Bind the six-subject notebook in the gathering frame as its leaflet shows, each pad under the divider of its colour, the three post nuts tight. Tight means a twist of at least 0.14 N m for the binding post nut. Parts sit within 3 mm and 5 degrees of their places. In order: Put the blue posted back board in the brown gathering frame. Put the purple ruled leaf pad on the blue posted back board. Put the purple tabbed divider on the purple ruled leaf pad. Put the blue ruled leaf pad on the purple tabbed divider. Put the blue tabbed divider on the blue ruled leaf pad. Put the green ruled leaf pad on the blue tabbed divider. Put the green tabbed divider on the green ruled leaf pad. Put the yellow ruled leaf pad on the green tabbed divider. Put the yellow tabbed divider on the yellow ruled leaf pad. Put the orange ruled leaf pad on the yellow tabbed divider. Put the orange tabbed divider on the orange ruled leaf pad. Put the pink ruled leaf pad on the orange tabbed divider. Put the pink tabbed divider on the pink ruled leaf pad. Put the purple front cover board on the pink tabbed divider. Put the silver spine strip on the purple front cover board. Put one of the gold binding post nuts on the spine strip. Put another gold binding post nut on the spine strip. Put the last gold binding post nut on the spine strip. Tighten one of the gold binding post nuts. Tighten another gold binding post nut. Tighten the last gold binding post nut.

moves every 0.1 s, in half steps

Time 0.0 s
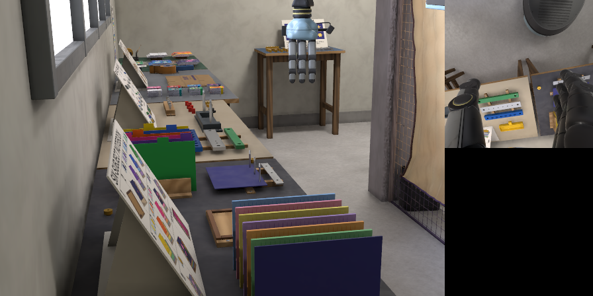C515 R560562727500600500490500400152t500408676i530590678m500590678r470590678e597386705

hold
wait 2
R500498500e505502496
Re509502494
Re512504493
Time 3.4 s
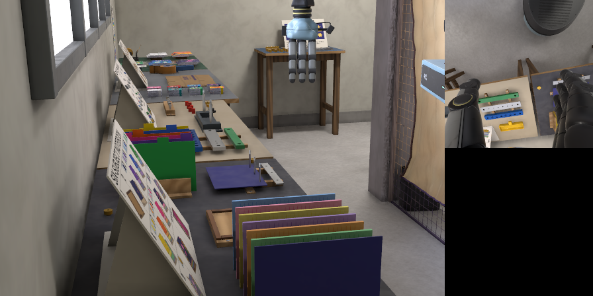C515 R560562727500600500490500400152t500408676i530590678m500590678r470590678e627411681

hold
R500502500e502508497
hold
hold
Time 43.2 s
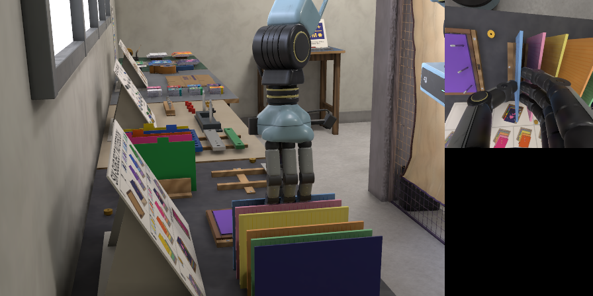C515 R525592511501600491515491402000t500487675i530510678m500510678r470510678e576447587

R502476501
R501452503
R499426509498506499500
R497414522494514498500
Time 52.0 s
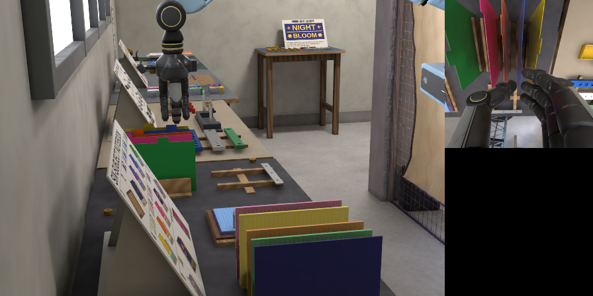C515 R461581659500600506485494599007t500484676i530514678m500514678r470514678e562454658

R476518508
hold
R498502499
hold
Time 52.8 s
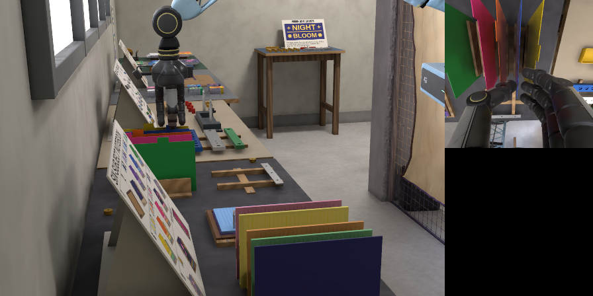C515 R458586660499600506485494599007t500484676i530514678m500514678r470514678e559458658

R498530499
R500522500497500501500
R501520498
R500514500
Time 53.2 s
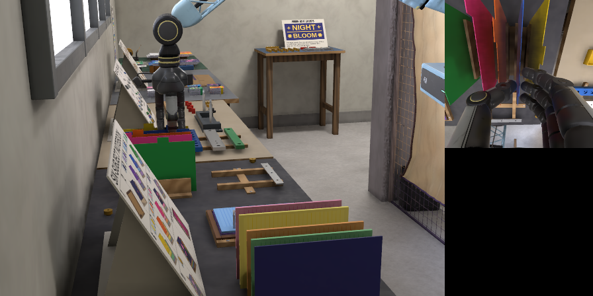C515 R458590660499600505485495599007t500484676i530514678m500514678r470514678e558461660

R502508501
R500502500
hold
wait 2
Rt500504500i500497500m500496500r500497500
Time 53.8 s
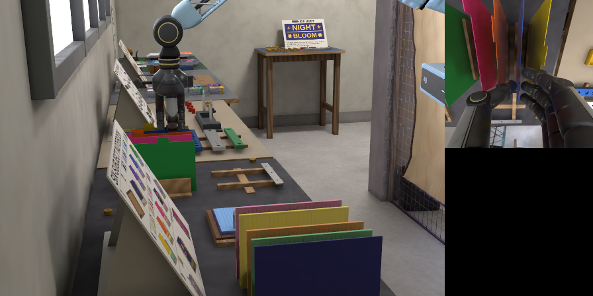C515 R458591660499600505485495599007t500484676i530514678m500514678r470514678e557461660

Rt500505500i500496500m500495500r500496500
Rt500505500i500496500m500495500r500496500
Rt500505500i500496500m500495500r500495500
R502486501t500501499i500501500m500499499r500501500
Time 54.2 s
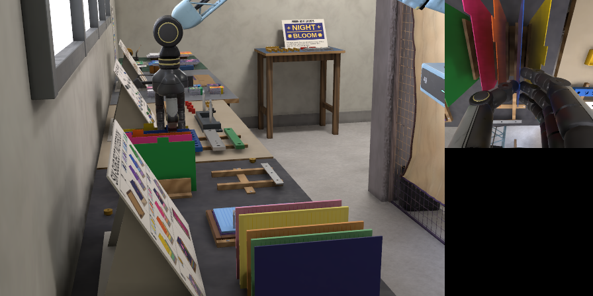C515 R458591660499600505485495599000t500488676i530510678m500510679r470510678e557461660

R502464501t500509495i500497498m500496497r500497498
R501432503t500517491i500493496m500492495r500493496
R499406502t500520489i500489495m500489495r500489495
R499384502t500519490i500490496m500489496r500490496e534450499
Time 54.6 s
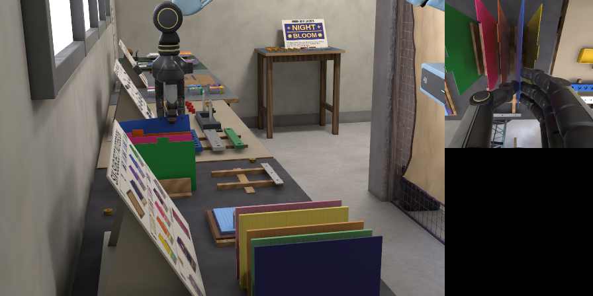C515 R458582660498600505485495599000t500490675i530510677m500509677r470509677e561455659

R503374499e536448500
R515374488t500518491e542442492
R532382471e550434483
R553410447489500498500
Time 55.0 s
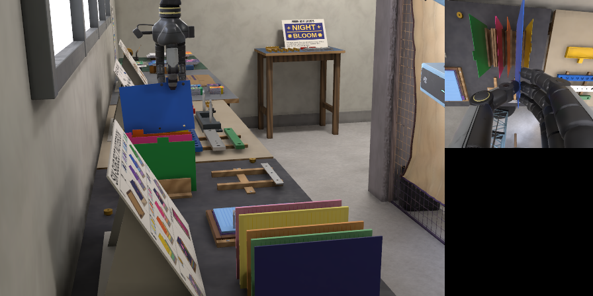C515 R461554658498600505485495599000t500490675i530509677m500509677r470509677e570443658

R574444427473500494500
R584484419458500491500
R587512414451500491500
R587534414451500491500
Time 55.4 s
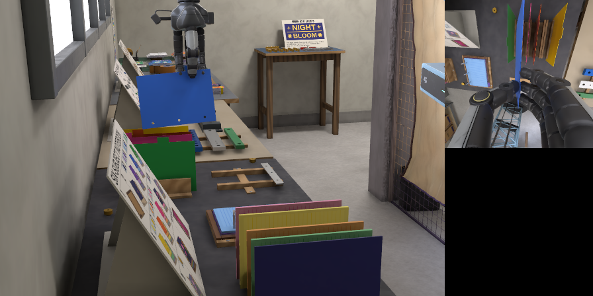C515 R477548641502598481485519597000t500490675i530509677m500509677r470509677e581433663

R584546415451498491500e521506572
R583556416451500491500e510524582
R579564418450500492500e502538586
R578570420450500492500
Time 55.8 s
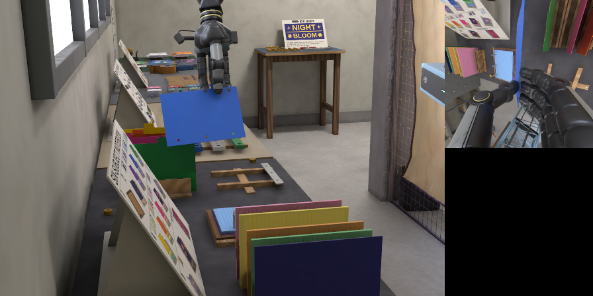C515 R494559623507587451486549586000t500490675i530509677m500509677r470509677e584436677

R575574421451500491500
R572578426452500492500
R568580428454500493500e468594580
R565584428454500493500e456592550
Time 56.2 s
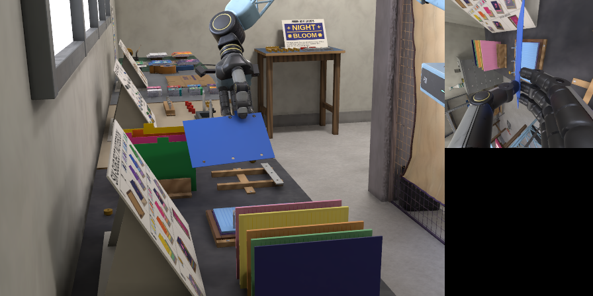C515 R508572609511570429489572569000t500490675i530509677m500509677r470509677e580451693

R564592427454500493500e442598526
R559594431454500493500e434604511
R550592440458502494500e432610500
R538584451465502495500e441612501
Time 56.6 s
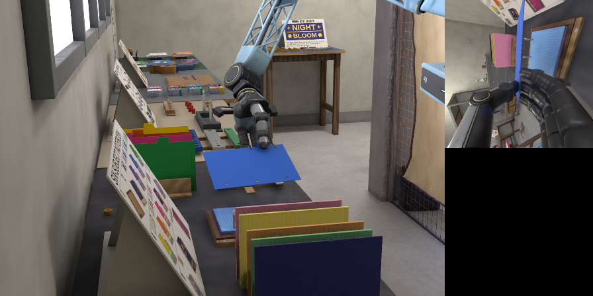C515 R521591593514541410493591540000t500490675i530509677m500509677r470509677e567471696

R530576460472500495500e457616514
R519562472478500497500e473604523
R511548483485502497500e482582517
R505528489491502499500
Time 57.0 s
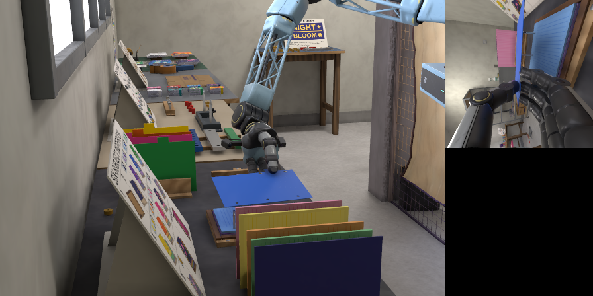C515 R525604586515525404496597525000t500490675i530509677m500509677r470509677e560491698

R503514495
hold
R500500500
hold
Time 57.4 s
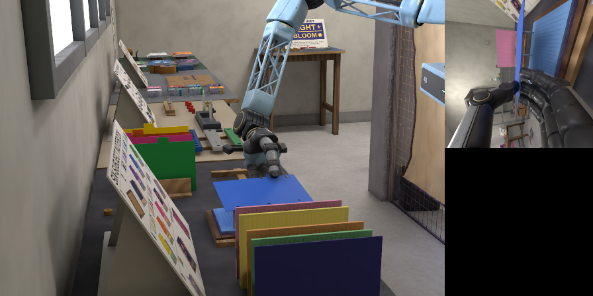C515 R525606586515524404496597523000t500490675i530509677m500509677r470509677e560494699

R500502500500504500500
R501510503502510501500
R501514503503512502500
R502514501
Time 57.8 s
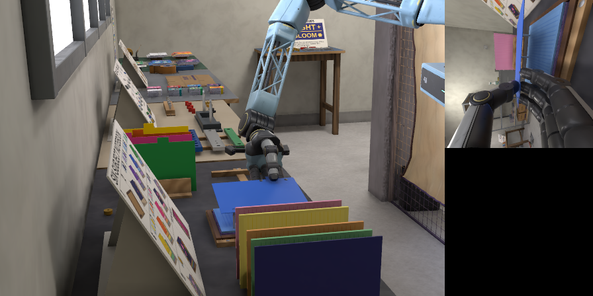C515 R525607586509525404496597524000t500490675i530509677m500509677r470509677e561495702

R501510498
R501508498
R501508498
R501508498
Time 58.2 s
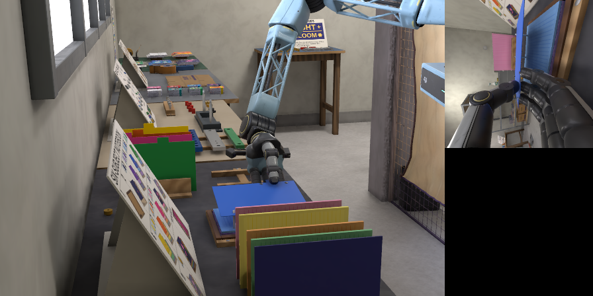C515 R525610586508525404496597525000t500490675i530509677m500509677r470509677e561496702

R501510498
R501508498
R500506500
hold
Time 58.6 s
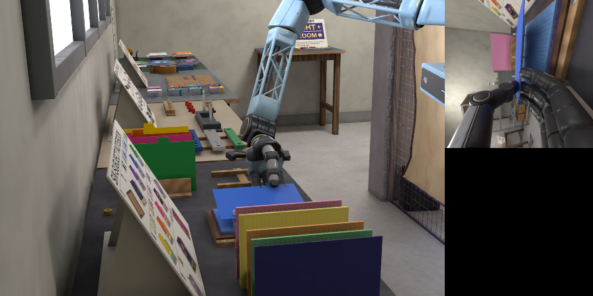C515 R525611586508525404496597525000t500490675i530509677m500509677r470509677e561498702

R500502500
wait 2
R500502500t500509496i500495498m500494498r500495498
R500504500t500499500i500499500m500499500r500499500
R500508500i500501500m500501500r500501500
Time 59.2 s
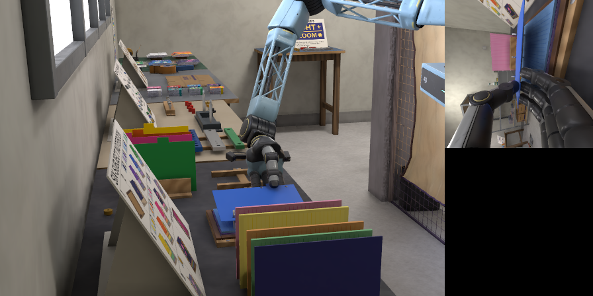C515 R525612585508525404496597525000t500489675i530510677m500509678r470509677e560499702

R501512498
R502514501t500500499i500501500m500501500r500502500
R501514503i500501500m500501500
R499510509t500499500i500502500m500502500r500502500
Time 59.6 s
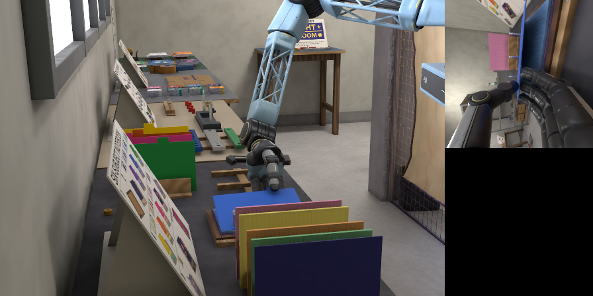C515 R526615586509525404496597525000t500488675i530512678m500511678r470511677e560501702

R497506512t500499500r500501500
R497506519
R495506528i500500499
R492500543i500499500
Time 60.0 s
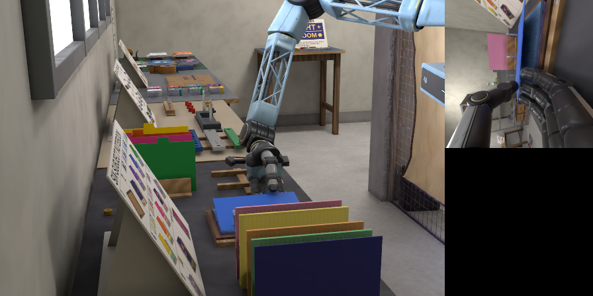C515 R525616589508525404496597525002t500487675i530513677m500513678r470512677e560501703

R492488555501500503500i500499500
R494466542503496517500
R496446517509490533500t500499500m500501500r500501500
R498430484515484549500t500498500i500501500r500502500
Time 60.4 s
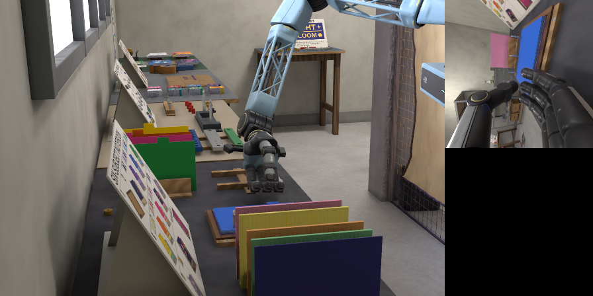C515 R524610597508529405485595527003t500487675i530512677m500513678r470512677e565494706

R500426461517480560500t500497501r500502501
R503430439518474563500i500502501m500501500
R504438423519472564500
R504448409521470562500
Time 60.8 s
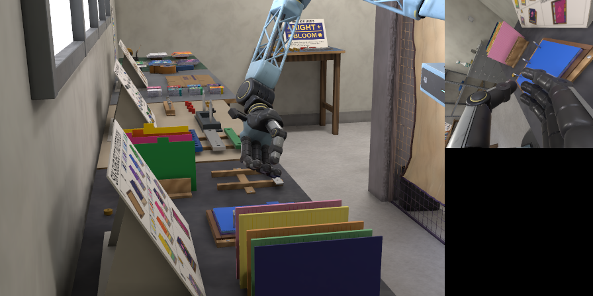C515 R524596586508544411442575532006t500484676i530514678m500514678r470514678e568476701

R508454402522466561500
R507458394522464561500
R507462386521462558500
R509466383521460555500
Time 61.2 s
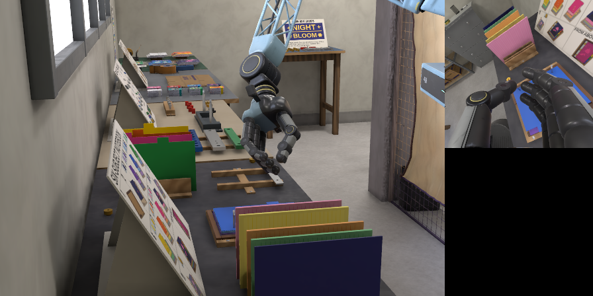C515 R525589568507558419413543524007t500484676i530514678m500514678r470514678e566463685

R509470380522456553500
R508474377523454552500e488444368
R508476375524452550500e491456371
R509480380522454546500e494466373
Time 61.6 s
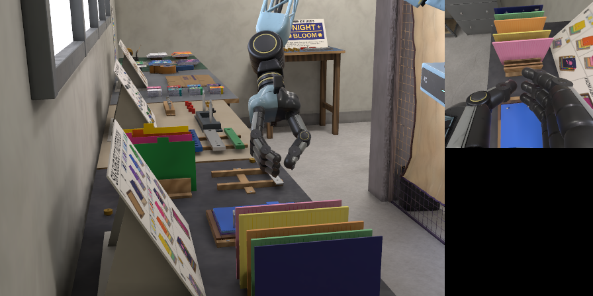C515 R527583540506574433400501492007t500484676i530514678m500514678r470514678e563452660

R508482385520454542500e501468373
R509486387520454538500e504476372
R507488386521452536500e502488376
R507490386522450535500e498504385
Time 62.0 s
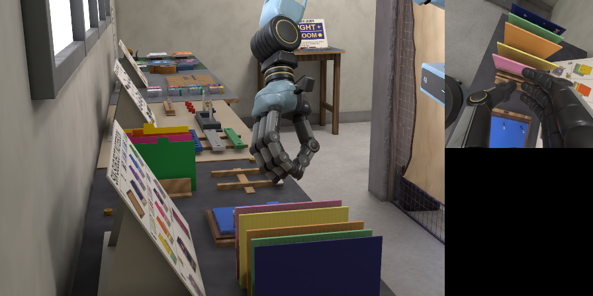C515 R528581520505583444410480462007t500484676i530514678m500514678r470514678e563448634

R507492389521448533500e499512388
R508494392522446532500e505516382
R507496389523442530500e508522375
R510500386524440528500e507534372
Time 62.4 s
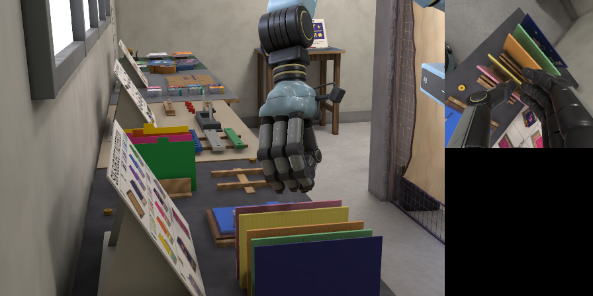C515 R530579494503592461442470424007t500484676i530514678m500514678r470514678e562453611

R509504390525438524500
R508506402524438521500
R504508418524442518500
R505512436522448515500
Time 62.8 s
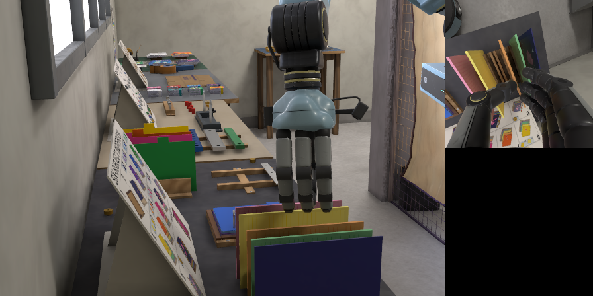C515 R531580474502598479484480403007t500484676i530514678m500514678r470514678e563464588

R504512455518458510500
R503514471513466506500
R500512486509472504500
R502508494508480503500
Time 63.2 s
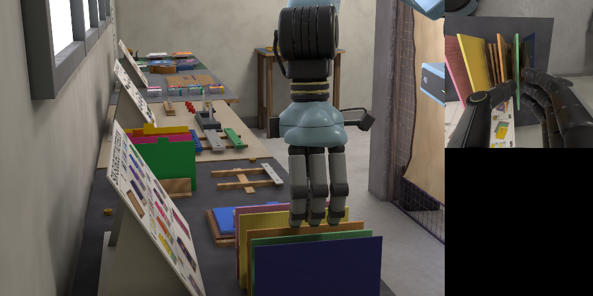C515 R531583467502599490511490401007t500484676i530514678m500514678r470514678e565472576

R501504498
hold
hold
hold
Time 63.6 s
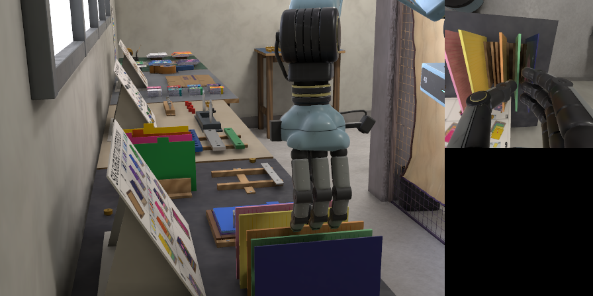C515 R532583467501600492515492401007t500484676i530514678m500514678r470514678e565473575

hold
R502512501
R502524501
R502530501497498501500
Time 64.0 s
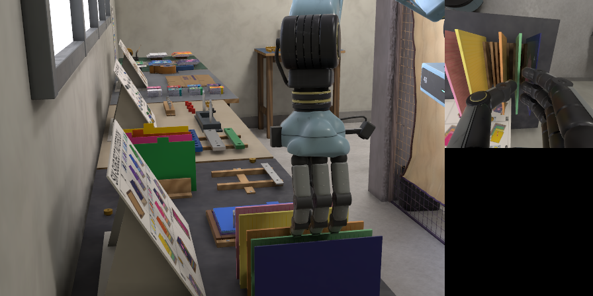C515 R532587467501600492515492401007t500484676i530514678m500514678r470514678e565474574

R500526500
R501522503
R500516500e493514500
R500510500
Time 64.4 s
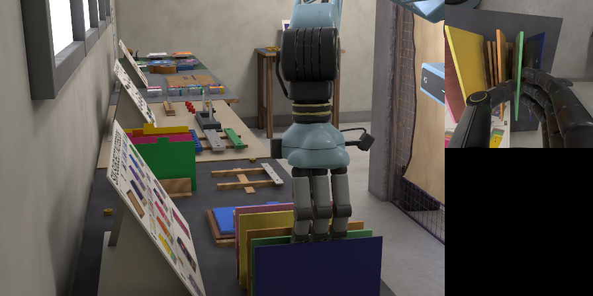C515 R532591467501600491516491402007t500484676i530514678m500514678r470514678e564476574

R499504502
hold
hold
hold
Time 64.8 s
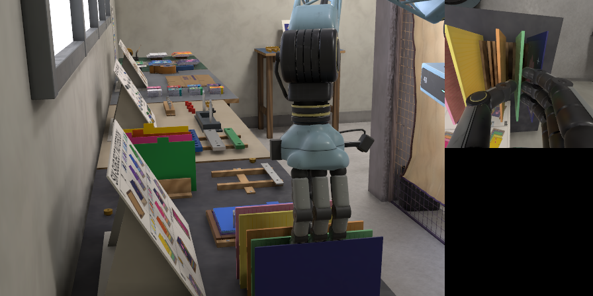C515 R532591467501600491516490402007t500484676i530514678m500514678r470514678e563477575

hold
hold
hold
Rt500502500i500498500m500499500r500498500
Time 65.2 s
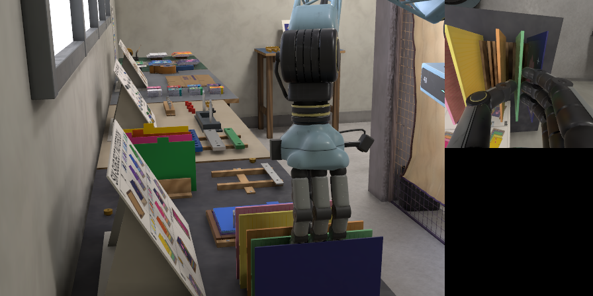C515 R532591467501600491516490402007t500484676i530514678m500514678r470514678e563477575

Rt500505500i500495500m500495500r500495500
Ri500494500r500495500
Rt500501500i500494500m500495500r500494500
Rt500504498i500497499m500498499r500497499
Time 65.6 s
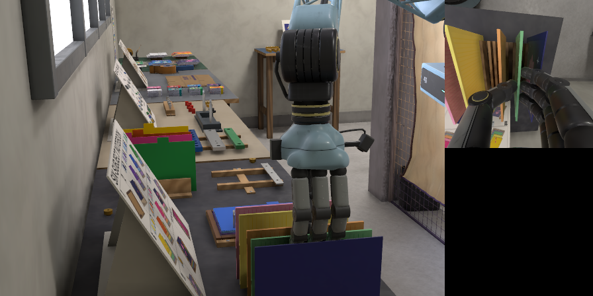C515 R532591467501600491516491402002t500485677i530510679m500510679r470510679e563477575

Rt500513494i500494497m500495497r500494497
Rt500521490i500491495m500492496r500491495
Rt500523489i500489495m500490496r500490495
R500496500m500490496r500489495
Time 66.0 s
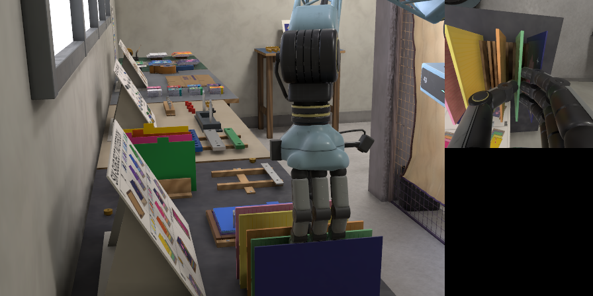C515 R532591467501600491516491402000t500488676i530510678m500510678r470510678e563477574

R502478501i500488495
R502452501
R500420500
R497396501
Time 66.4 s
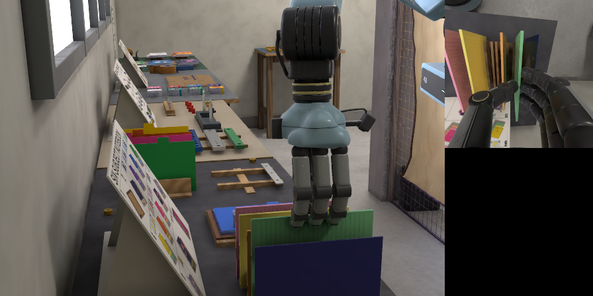C515 R532580467501600490516490402000t500488676i530510678m500510678r470510678e565472576

R492380502
R485376504500502500500e514458519
R474380514497512498500
R460390526491526496500
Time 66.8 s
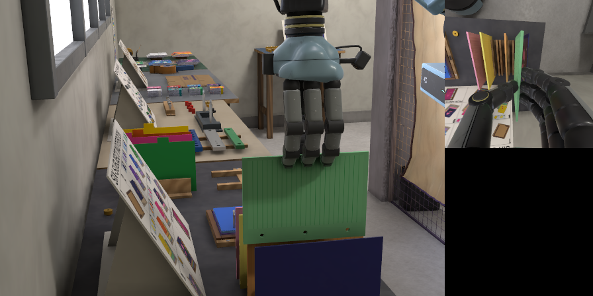C515 R528556468501599488510488401000t500488675i530510678m500510678r470510678e568462580

R458414541483544493500
R460438552478560490500
R463464565474566485500
R466478571475568480500
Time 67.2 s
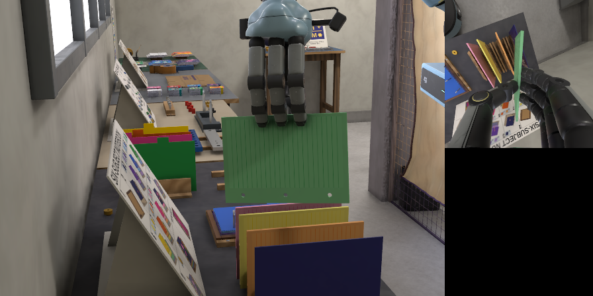C515 R520544479500596472468474409000t500488675i530510678m500510678r470510678e569450596

R471490579474568478500
R473498583475566473500e499464605
R477506591474564470500e496474609
R477514598476562467500e496482609
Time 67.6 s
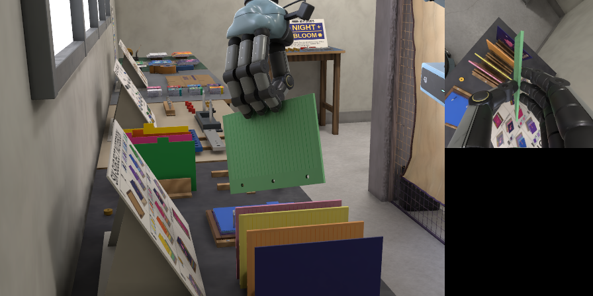C515 R514544496500590456426470439000t500488675i530510678m500510678r470510678e569442617

R482520601477560463500
R484524603476558460500
R485532608478556458500
R488534608477554455500
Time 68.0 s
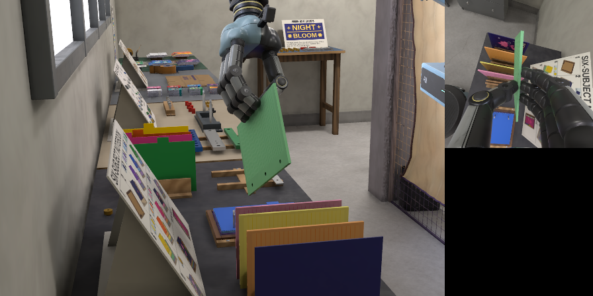C515 R511549517503581442403488479000t500488675i530510678m500510678r470510678e569441639

R491540610478550454500
R493542611478548451500
R495548615479546449500
R497552619478544447500e488578639
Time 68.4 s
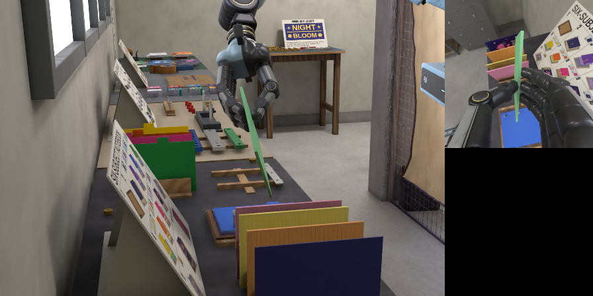C515 R510557536505571430402517509000t500488675i530510678m500510678r470510678e567449664

R500560618479542442500
R501564616478538439500
R503570613478536439500
R505576610478532439500
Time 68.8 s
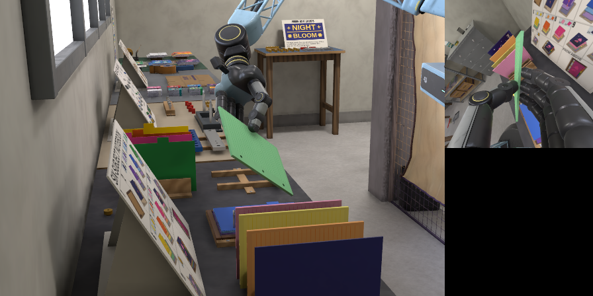C515 R510571563510555417428561531000t500488675i530510678m500510678r470510678e566467690

R507582604479530438500
R507588597479526438500
R509592579482522442500
R509592562484518446500
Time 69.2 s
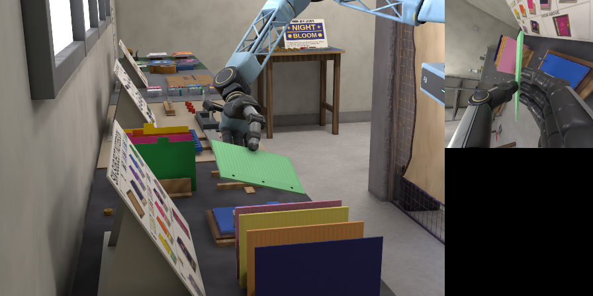C515 R512589581514537408466589531000t500488676i530510678m500510678r470510678e567488706

R509584537486514452500
R507576519488510461500e488588514
R504560505492508473500
R502546497495504479500
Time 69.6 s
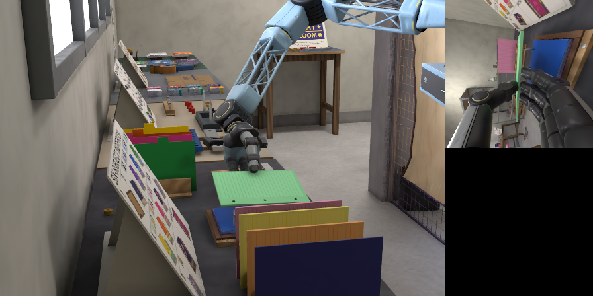C515 R513603585515526405492596525000t500488676i530510678m500510678r470510678e564506709

R502526494498502489500
hold
hold
hold
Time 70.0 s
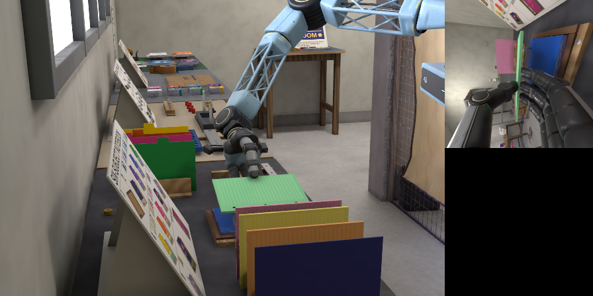C515 R513606584516525405496597525000t500488676i530510678m500510678r470510678e563509709

R499506502496500499500
R499512504491502499500
R499516504493502500500
R499512502
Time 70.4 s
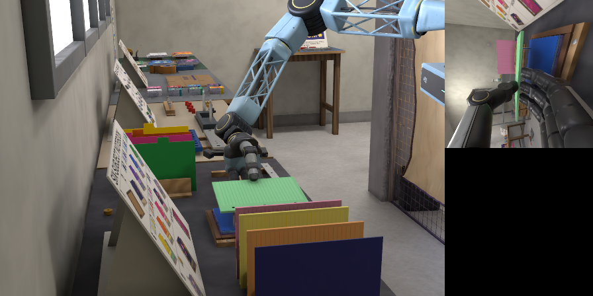C515 R513608585515521403496598521000t500488676i530510678m500510678r470510678e563514710

R499510497
R501510498
R503510499
R503508499
